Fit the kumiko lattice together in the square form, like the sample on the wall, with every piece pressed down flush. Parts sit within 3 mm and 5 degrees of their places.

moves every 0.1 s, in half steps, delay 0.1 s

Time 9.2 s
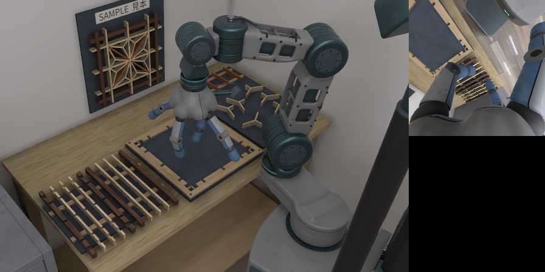C540 R502682460500600500441500419039t500484658i623500638m500541664r377500638e572626475

R500500500m500485496 B488500467
Rm500485496 B483501451
R501500503m500487496 B480501440
R501500503500502500500 B477501435
B476501434
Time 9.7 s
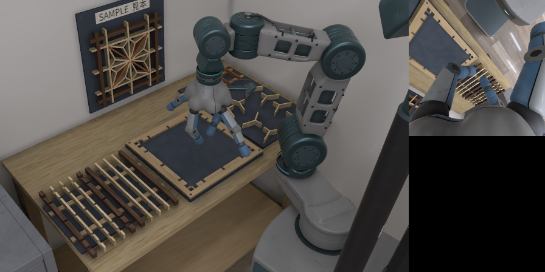C540 R512682468500600500431500428017t500484658i623500638m500520659r377500638e584626473

B477501436
B480501444
B485501456
B490501472
R498500500 B496500489
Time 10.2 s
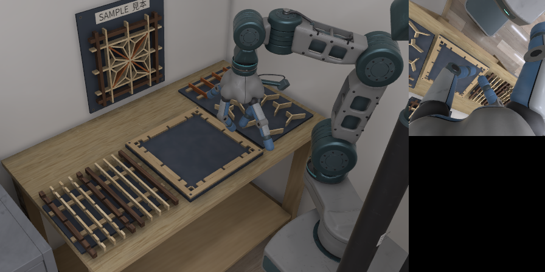C540 R532682478500600500416500446013t500484658i623500638m500516658r377500638e602626467

R498500498500498500500 B502500492
B507500481
B512500463
B516500448
R500502504 B519499438
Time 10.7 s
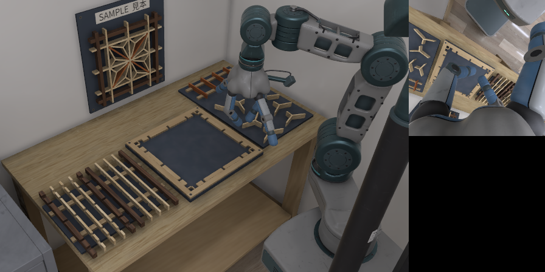C540 R536682485500600500412500452013t500484658i623500638m500516658r377500638e605626469

R502500502500502500500 B522499431
R502500502 B523499430
B522499431
B520499434
B518499442
